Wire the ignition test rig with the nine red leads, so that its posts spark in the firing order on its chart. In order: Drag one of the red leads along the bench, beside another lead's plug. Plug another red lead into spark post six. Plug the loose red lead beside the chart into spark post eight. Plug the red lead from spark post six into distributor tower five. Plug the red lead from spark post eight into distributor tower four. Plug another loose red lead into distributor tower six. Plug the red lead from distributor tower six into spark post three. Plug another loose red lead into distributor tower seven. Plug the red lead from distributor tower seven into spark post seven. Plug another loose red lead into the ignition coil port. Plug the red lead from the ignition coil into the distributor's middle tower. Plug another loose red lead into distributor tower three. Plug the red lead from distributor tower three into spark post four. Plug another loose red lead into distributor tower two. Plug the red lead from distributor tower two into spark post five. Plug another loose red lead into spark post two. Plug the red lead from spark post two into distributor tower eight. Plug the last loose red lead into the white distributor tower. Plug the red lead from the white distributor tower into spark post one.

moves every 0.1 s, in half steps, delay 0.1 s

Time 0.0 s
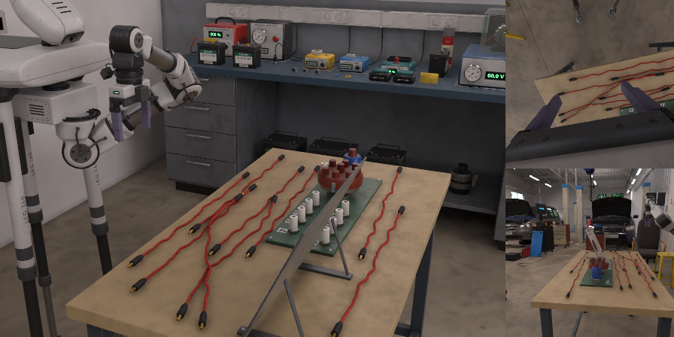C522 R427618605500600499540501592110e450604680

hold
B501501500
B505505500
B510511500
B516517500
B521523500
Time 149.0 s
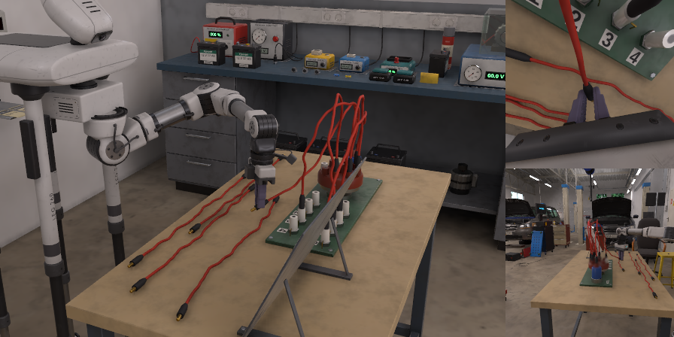C522 R508682636499600496527496404014e467624717

R547476549507524469500
R550472552506522467500
R555468553503522467500
R556464551503522467500
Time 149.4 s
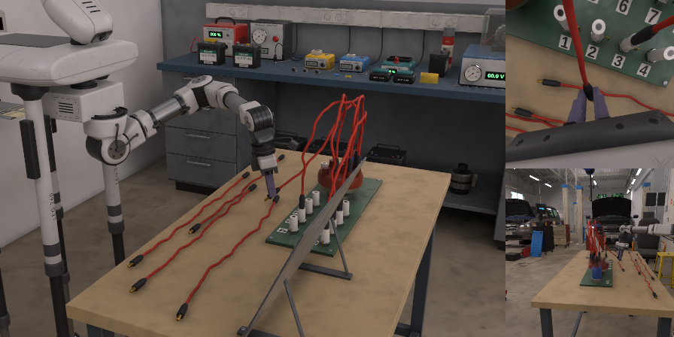C522 R518677646521598500511498401014e461620723

R557462550500522467500
R559462548500524467500
R560462547497524468500
R560464544496524469500
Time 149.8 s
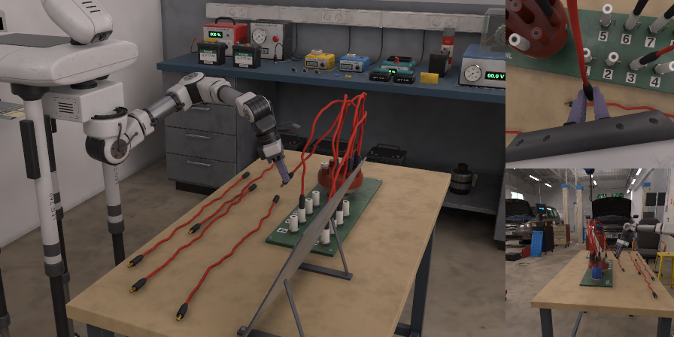C522 R529669656542591495494498400014e454619732

R560466541493526469500
R558468537493528469500
R558470534492528471500
R556472530492528473500
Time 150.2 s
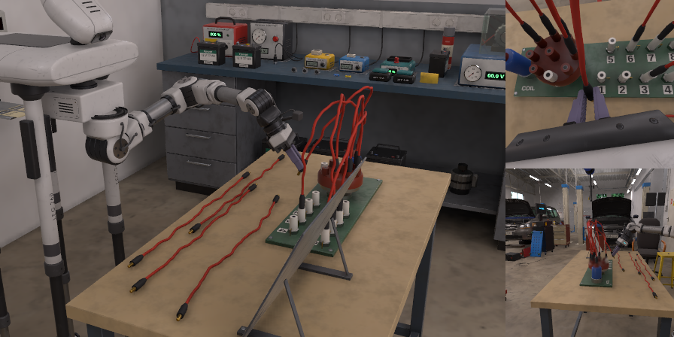C522 R541662665559579483476497403014e447624740

R555474529490528475500
R552474526488530475500
R553474525488530475500
R556478522488530475500
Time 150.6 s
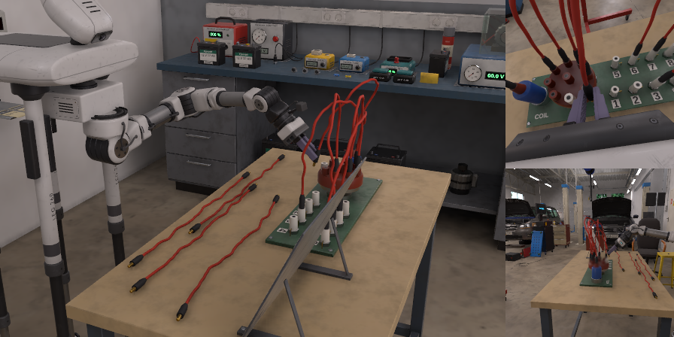C522 R552657671566567466456497410014e444634746

R559478519489528476500
R561484513489524479500
R561488505491520483500
R551496501495512490500
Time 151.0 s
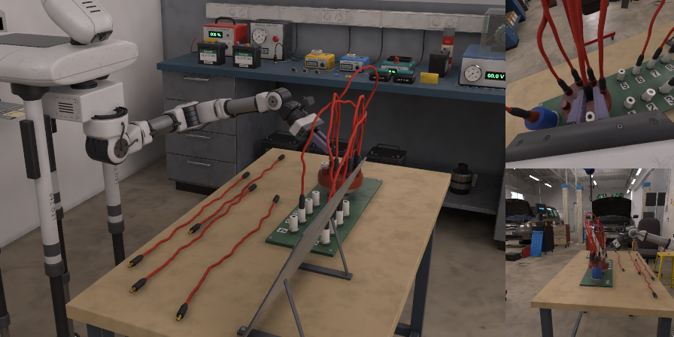C522 R564653675568553449441499419014e447646745

R534496499498508493500
R517498499
hold
hold
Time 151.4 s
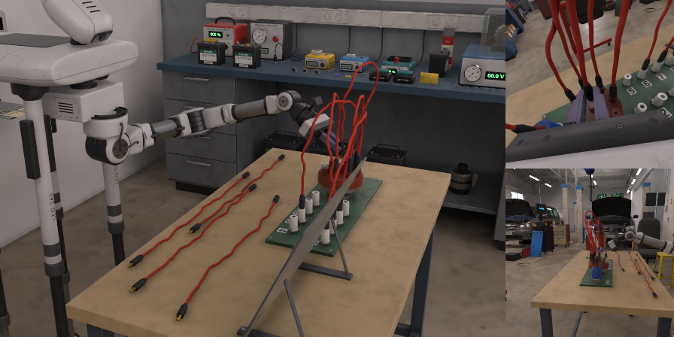C522 R570653675567550445437500423014e452650741

hold
hold
hold
hold
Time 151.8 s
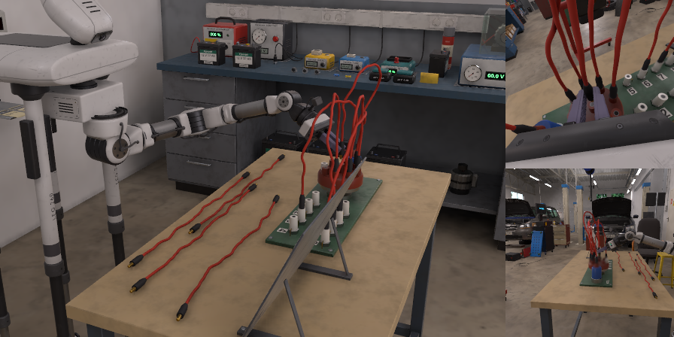C522 R570653675567550445437500422014e452650741

hold
hold
hold
hold
hold
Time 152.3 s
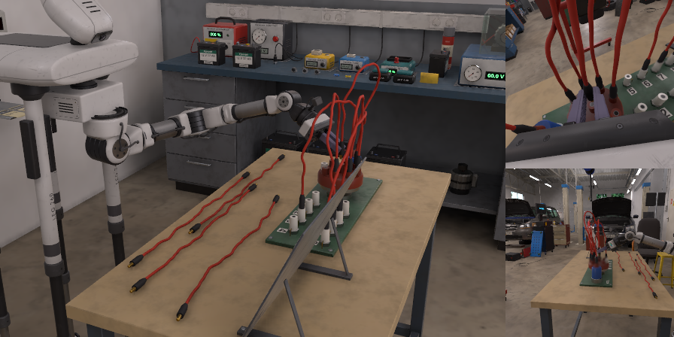C522 R570653675567550445437500422014e452650741

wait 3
R502510504497500500500
R505522507494500500500
R505528507
R503524503
R500520500499500499500
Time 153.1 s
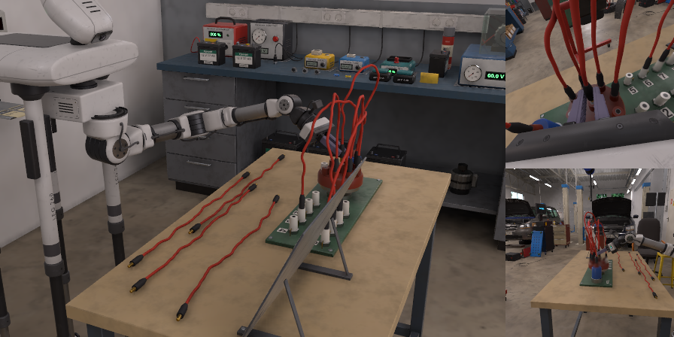C522 R571656676567549444437498422014e451653742

R500518500
R500524500
R500526500
R500528500
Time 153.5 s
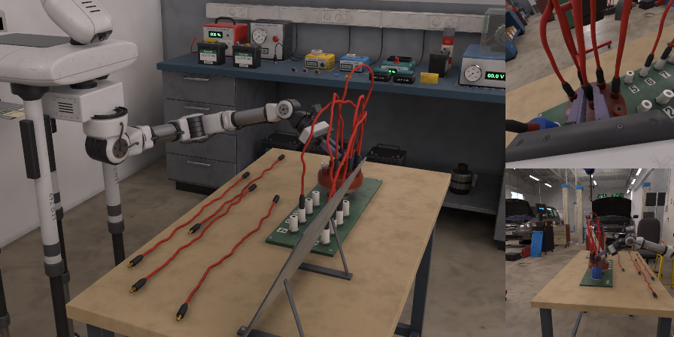C522 R570659676568547444437499422014e451656742

R501528499
R501530499
R501524499
R501508499
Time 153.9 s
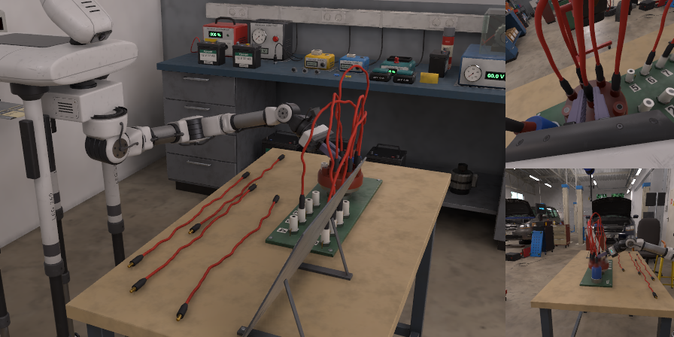C522 R570661676569546444437499422014e450658742

R501498499
R501494499
hold
hold
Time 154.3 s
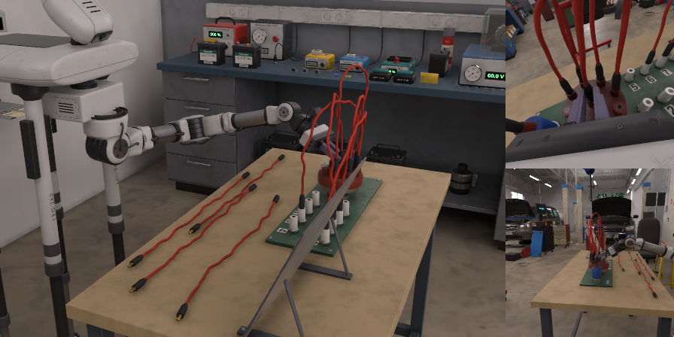C522 R571661676567548444437498422014e451656742

hold
hold
hold
R500498500500500500500
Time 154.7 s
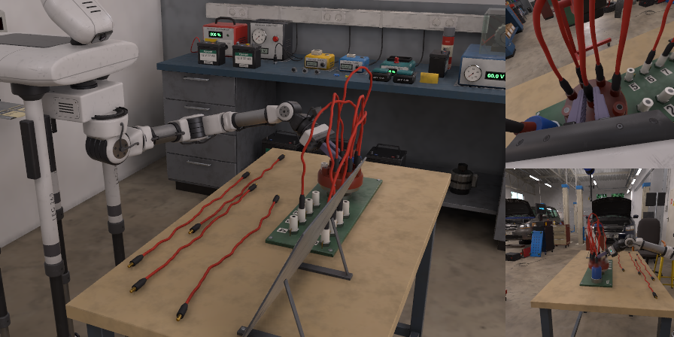C522 R571661676567549444437498422014e451656742

hold
hold
hold
R500500500500500500500
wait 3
R500500500500500500513
hold
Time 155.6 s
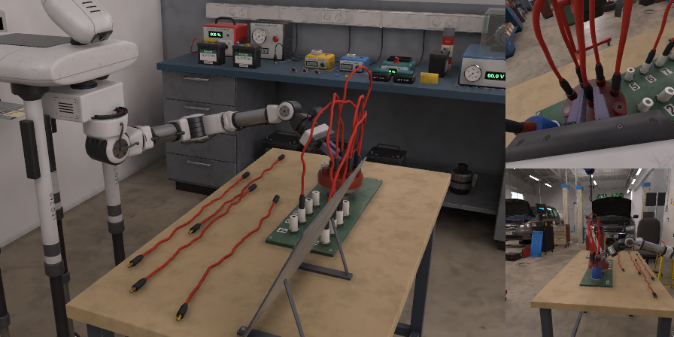C522 R571661676567549444437498422014e451656742

hold
hold
hold
hold
R485490511501504501500
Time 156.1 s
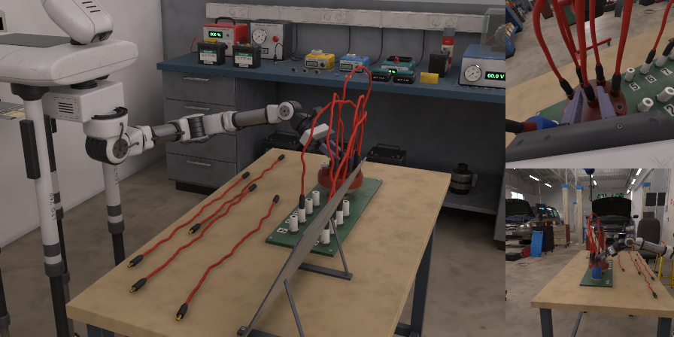C522 R571661676567549444437498422027e451656742

R470480521506506505500
R457480526515510511500
R455490519520516516500
R455504508524520522500
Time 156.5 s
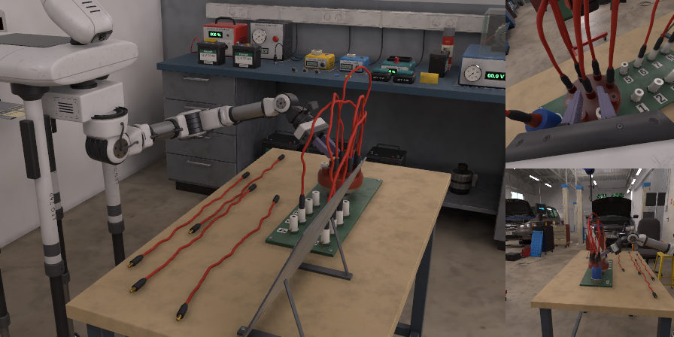C522 R564658679562556444433500426027e449653744

R458512502527522524500
R457514493525526523500
R458512489523530519500
R461510486518534513500
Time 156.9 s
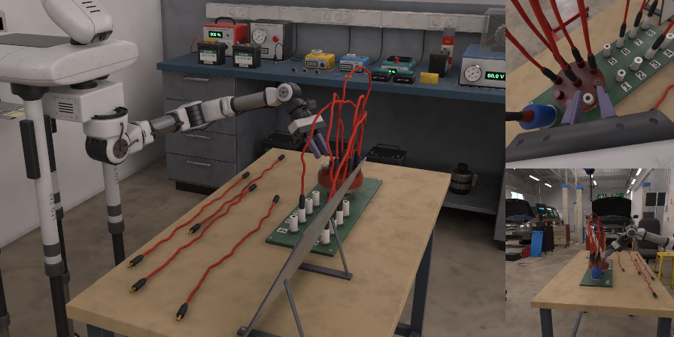C522 R556660679543573446422500438027e450645742

R464506483513538509500
R467504480513540507500
R467506480514540505500
R462510479517538505500
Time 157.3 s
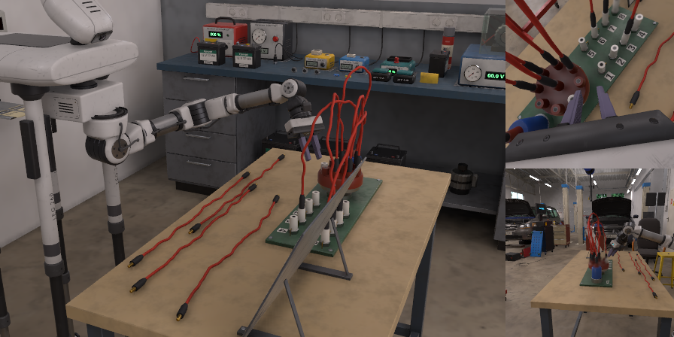C522 R549661675524581446408501460027e454642739

R461518483521534503500
R460524482527530503500
R460530485533524503500
R458532486537520501500
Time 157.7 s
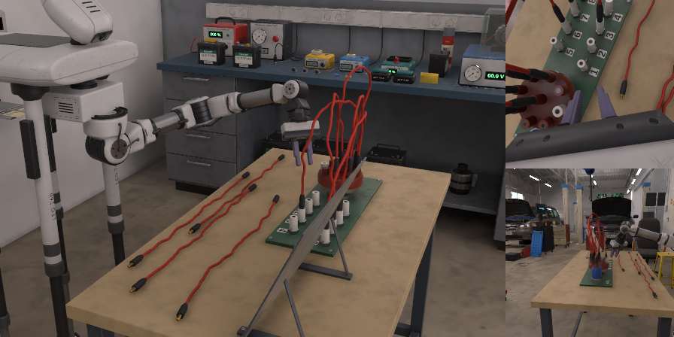C522 R541665672511589455402503482027e457639736

R458534489538516500500
R463532490540514498500
R464532492541514500500
R467528494541514500500
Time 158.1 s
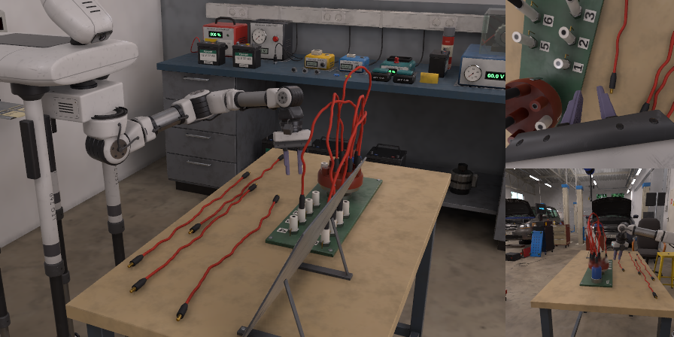C522 R533672669507598480400506495027e458633734

R472526496540516498500
R473522497540516498500
R474522498538514500500
R477518498538514500500
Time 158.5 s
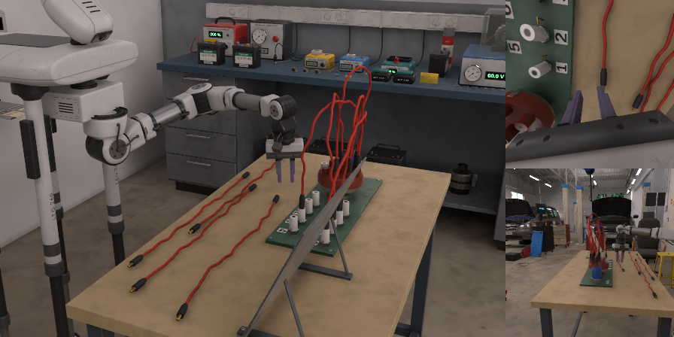C522 R527677668507600507400507507027e460627729

R479518499540514498500
R479518499540514498500
R480516501538514500500
R483514501533512500500
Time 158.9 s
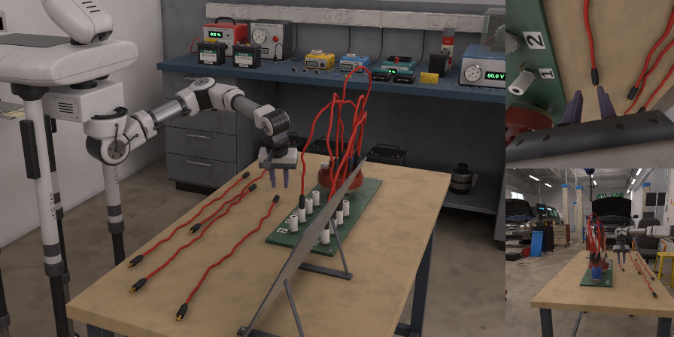C522 R523681668510594532402504518027e463621722

R486510498528510499500
R490508499520508499500
R494504497511506500500
R497502500506502500500
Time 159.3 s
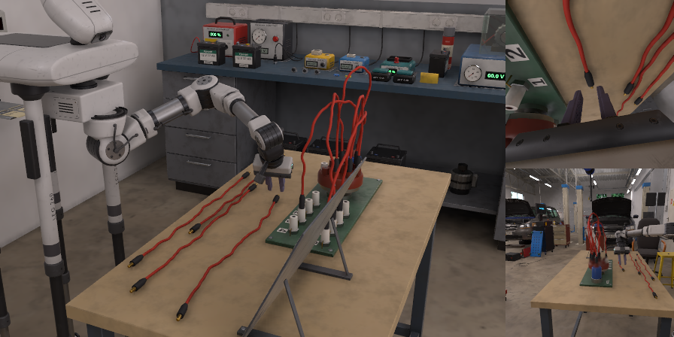C522 R520683667513587547403500525027e466618716

hold
hold
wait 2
R500516503
R499534504499498501500
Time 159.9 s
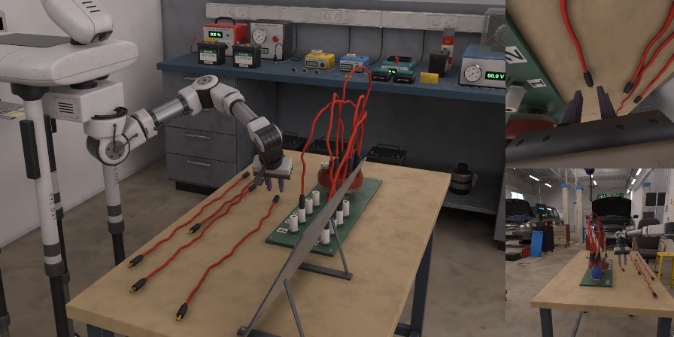C522 R520683667513587548403500526027e466618715

R500542508
R502538510
R503530511
R502522510
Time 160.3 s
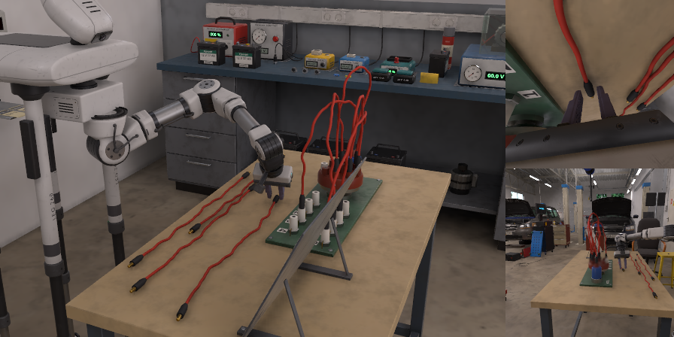C522 R520691669512587548403499525027e467621716

hold
hold
R500500500
R500500500500500500473
hold
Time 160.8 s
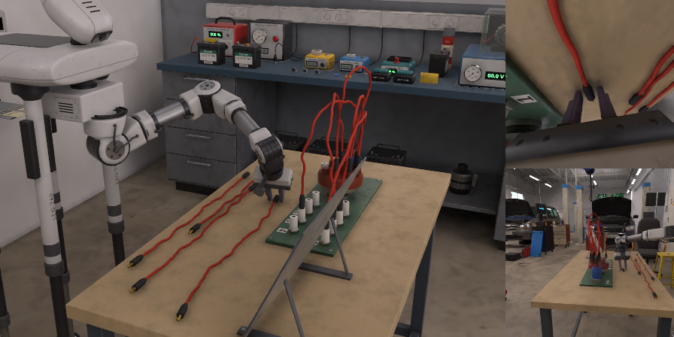C522 R520693670512587548403499525027e467623717

hold
hold
hold
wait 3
R500484500494498500500
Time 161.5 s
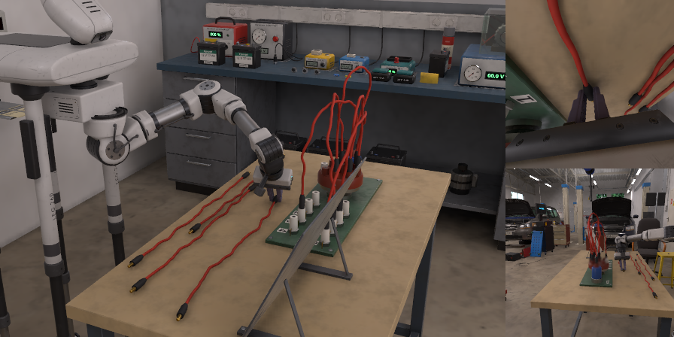C522 R520693670512587548403499525014e467623717

R503466500489494500500
R507456504482488499500
R514456508476484500500
R522462515469482501500
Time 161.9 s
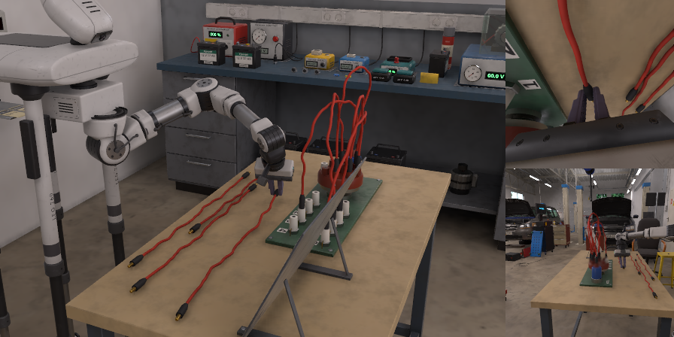C522 R521686670510591541402502520014e465621719

R526466519468482503500
R529468521466480501500
R531468520466480501500
R531468520466480501500
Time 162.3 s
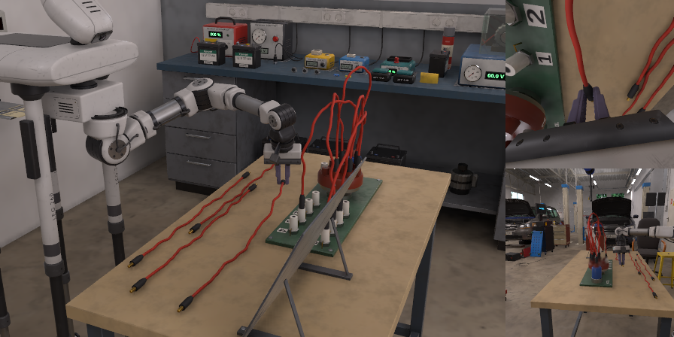C522 R527679674505598520400504506014e461622725

R531468520465480500500
R532468518465480500500
R533468517466480499500
R533470514464480497500
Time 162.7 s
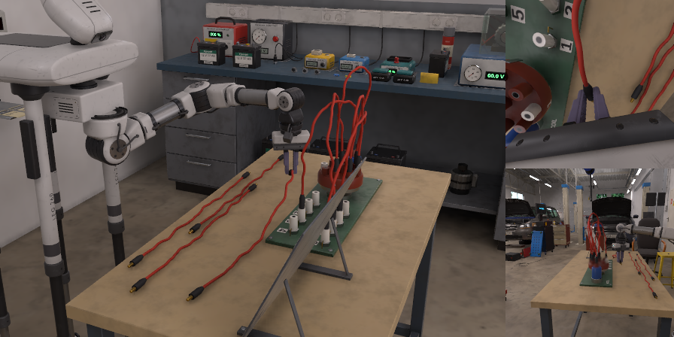C522 R533673678503600497400503491014e458626731

R533470514464480494500
R535470516466480493500
R535470513466480493500
R536472511467480491500
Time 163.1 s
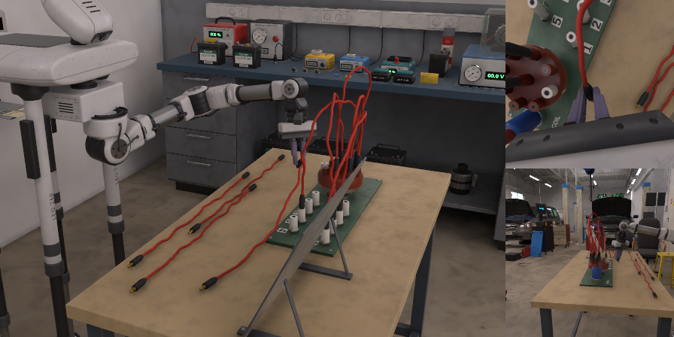C522 R540666681509596474403503477014e456630735

R536472511466480490500
R536470511467480489500
R536472511467480489500
R537472510468480487500
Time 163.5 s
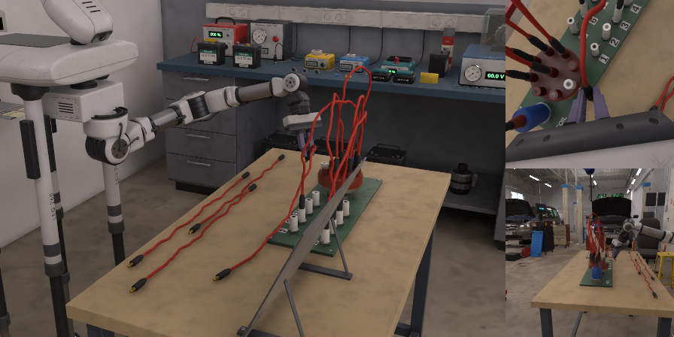C522 R547661684520587455407502463014e454636738

R539476508468478487500
R540480510470476486500
R544482511471474484500
R546488509474472484500
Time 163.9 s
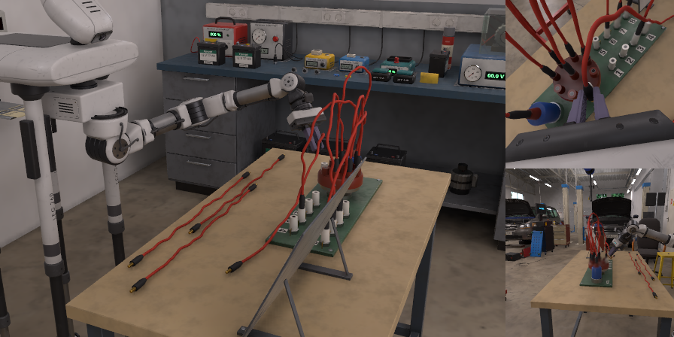C522 R555656686536573442414501449014e452642741

R548492506477472484500
R548496506480470484500
R551496504481470482500
R552496499484474485500
